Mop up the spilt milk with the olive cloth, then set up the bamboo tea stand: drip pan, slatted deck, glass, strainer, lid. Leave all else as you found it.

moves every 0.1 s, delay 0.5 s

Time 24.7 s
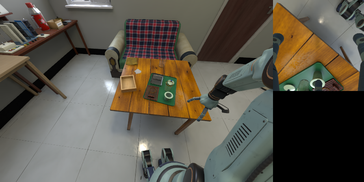C551 R609644322500600499400500491142t500418647i571541647m429541647e570519275

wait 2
B501502500
B502505500
B503507500
B504509500
B505511500
B505513500
B506515500
B507517500
B508519500
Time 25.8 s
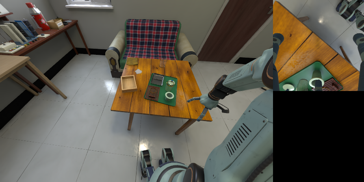C551 R609644322500600499400500491142t500418647i571541647m429541647e571519274

B509522500
B510523500
B510525500
B511527499
B511528499
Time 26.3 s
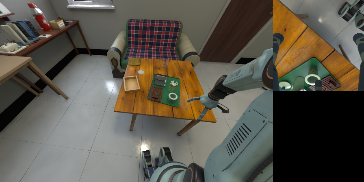C551 R609644322500600499400500491142t500418647i571541647m429541647e571519274

B512529500
B513530500
B514533500
B514534500
B515535500
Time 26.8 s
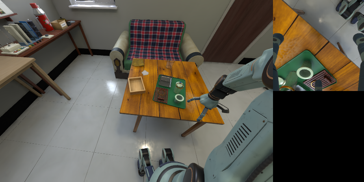C551 R609644322500600499400500491142t500418647i571541647m429541647e572519274

B515536500
B515537500
B516538500
B516538500
B516540499
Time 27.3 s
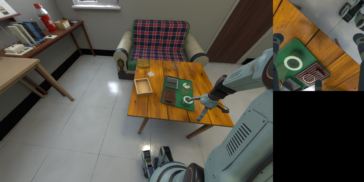C551 R609644322500600499400500491142t500418647i571541647m429541647e572519274

B516540499
B517540500
B517541500
B517541500
B517540500
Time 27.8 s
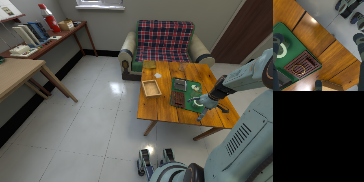C551 R609644322500600499400500491142t500418647i571541647m429541647e572519274

B517541500
B516540500
B516539500
B516539499
B516539499
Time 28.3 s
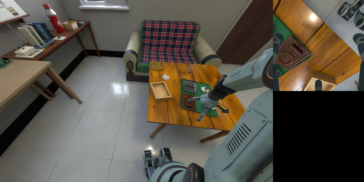C551 R609644322500600499400500491142t500418647i571541647m429541647e572519274

B516539500
B516537500
B515536500
B515535500
B515535500
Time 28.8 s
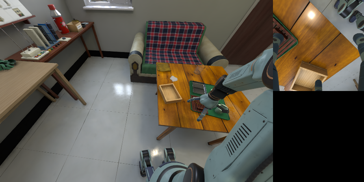C551 R609644322500600499400500491142t500418647i571541647m429541647e572519274

B514533500
B513531500
B512530500
B512529499
B511528499
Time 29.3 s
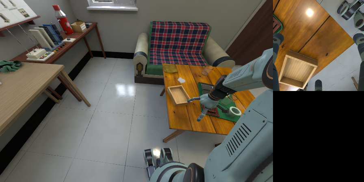C551 R609644322500600499400500491142t500418647i571541647m429541647e572519274

B510525500
B510524500
B509522500
B508520500
B508518500
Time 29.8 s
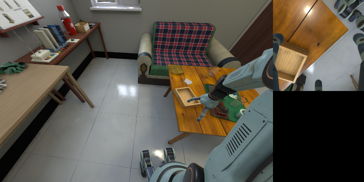C551 R609644322500600499400500491142t500418647i571541647m429541647e572519274

B507516500
B506513500
B505511500
B504510500
B503508500
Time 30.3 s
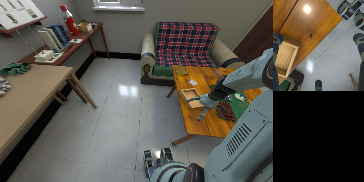C551 R609644322500600499400500491142t500418647i571541647m429541647e571519274

B502505500
B501503500
B501501499
B505501496
B513503491
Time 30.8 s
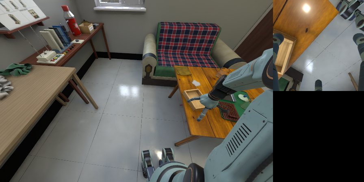C551 R609644322500600499400500491142t500418647i571541647m429541647e570519274

B521505486
B529506480
B537506475
B544507470
B549509466
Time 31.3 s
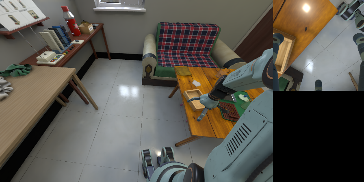C551 R609644322500600500400500491142t500418647i571541647m429541647e570519275

B554510463
B559510459
B563510456
B566511455
B568511454
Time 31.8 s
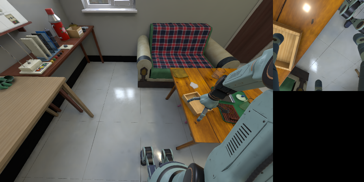C551 R609644322500600500400500491142t500418647i571541647m429541647e570519272

B569511452
B569511452
B568511452
B568511453
B565511455
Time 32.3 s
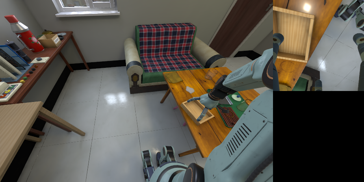C551 R609644322500600500400500491142t500418647i571541647m429541647e571519271

B561510458
B556509461
B552509464
B546508468
B539507473
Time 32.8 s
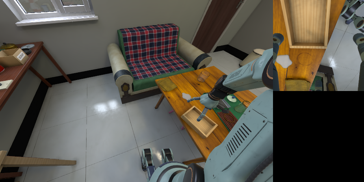C551 R609644322500600499400500491142t500418647i571541647m429541647e571519271

B531506478
B524505483
B517503488
B509502494
hold
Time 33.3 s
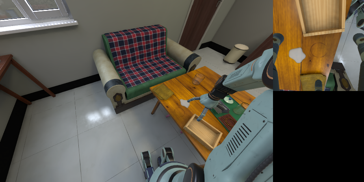C551 R609644322500600499400500491142t500418647i571541647m429541647e571519272

hold
hold
hold
hold
R499501501t500512500i490494500m510494500
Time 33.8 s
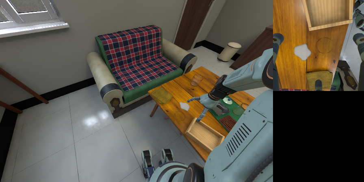C551 R609644322500600499400500491142t500418647i571541647m429541647e570519274

R497502504
R494503508t500510499i491495499m509495499
R492505511500501500500t500507499i491495499m509495499
R489507514500502500500t500506500i490495500m510495500
R486509518500502500500t500506500i490494500m510494500
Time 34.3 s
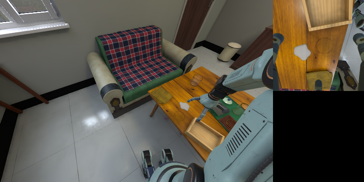C551 R609644322500600499400500491142t500419647i570541647m430541647e570519275

R483511522500502500500t500506500i489494500m511494500
R481512525501503500500t500507500i490494500m510494500
R480512526501504500500t500508500i490494500m510494500
R479512526500504500500t500508500i490494500m510494500
R479513526500504500500t500509500i490494500m510494500
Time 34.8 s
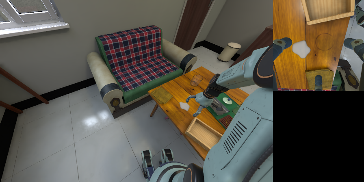C551 R604646328500600499400500493109t500435647i553531647m447531647e570521278

R480513527501504501500t500509500i496497500m504497500
R480512527501504501500t500511500i496498500m504498500
R479512526501505500500i499500500m501500500
R479513527501505500500t500508499i487493497m513493497
R479513527501504500500t500504500i499499500m501499500
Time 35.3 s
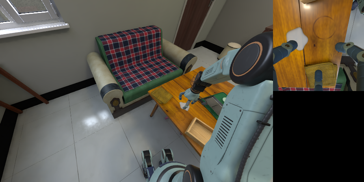C551 R594653341500600499400500500078t500447647i538522647m462522647e568527287

R479513526500504500500t500511498i488493497m512493497
R479513526500504500500t500501500i505503501m495503501
R480513526501504500500t500499501
R481512525501503500500
R482511523501503501500
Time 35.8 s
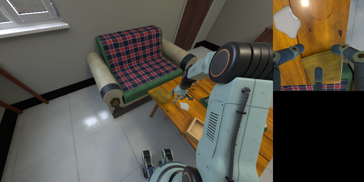C551 R583660356500600500400500508055t500460646i529517646m471517646e565535296

R485509520
R488508516500502500500
R490506512
R493504508
R497502505
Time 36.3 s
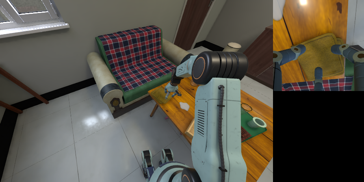C551 R572667370500600499401500515059t500462647i532519646m468519646e561545306

R499501502
hold
hold
hold
R499501504
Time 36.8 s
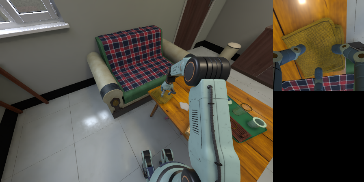C551 R566670377500600499402500517060t500462647i533519646m467519646e558552311

R498503508
R496508514
R496513517501500500500
R497519512
R498521505
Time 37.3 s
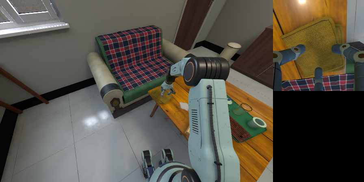C551 R566671378500600500402500517060t500462647i533519646m467519646e558552311

R499518502
R500514500
R500510500
R500507500
R500505500
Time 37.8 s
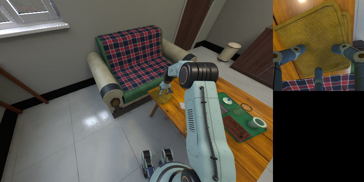C551 R564677384500600500402500517060t500462647i533519646m467519646e558560315

R500502500
hold
hold
R504502497
R509502493
